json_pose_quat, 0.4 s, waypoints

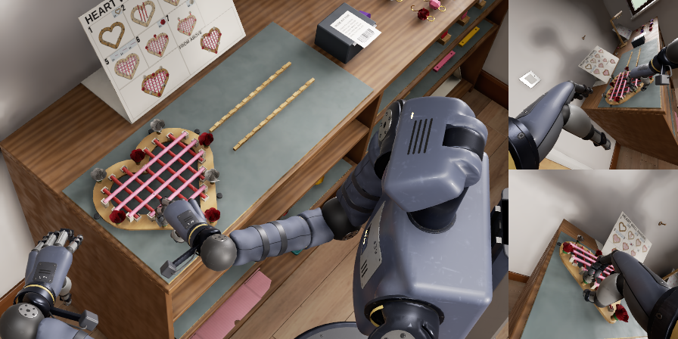R 524 -157 59, 27 -30 -91, 61 -68 40, 33, tips 15 24 124, 24 70 126, 6 74 124, -10 40 66, -21 39 60. L 658 71 249, -2 -41 -91, -5 91 -40, 96, tips 15 12 123, 21 -106 124, 4 -106 125, -13 -107 122, -28 -104 102. Camera 296 711 1621, 3 -56 -83, -99 -14 5
{"right": {"position": [0.524, -0.157, 0.059], "rotation": [0.192, 0.914, 0.349, 0.077], "gripper": 0.033, "thumb": [0.015, 0.024, 0.124], "index": [0.024, 0.070, 0.126], "middle": [0.006, 0.074, 0.124], "ring": [-0.010, 0.040, 0.066], "little": [-0.021, 0.039, 0.060]}, "left": {"position": [0.658, 0.071, 0.249], "rotation": [0.016, 0.020, -0.978, 0.207], "gripper": 0.096, "thumb": [0.015, 0.012, 0.123], "index": [0.021, -0.106, 0.124], "middle": [0.004, -0.106, 0.125], "ring": [-0.013, -0.107, 0.122], "little": [-0.028, -0.104, 0.102]}}

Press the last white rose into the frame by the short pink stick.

{"right": {"position": [0.524, -0.159, 0.052], "rotation": [0.181, 0.916, 0.351, 0.068], "gripper": 0.045, "thumb": [0.015, 0.015, 0.124], "index": [0.024, 0.079, 0.126], "middle": [0.006, 0.077, 0.127], "ring": [-0.010, 0.040, 0.065]}, "left": {"position": [0.660, 0.070, 0.247], "rotation": [0.017, 0.021, -0.978, 0.207]}}
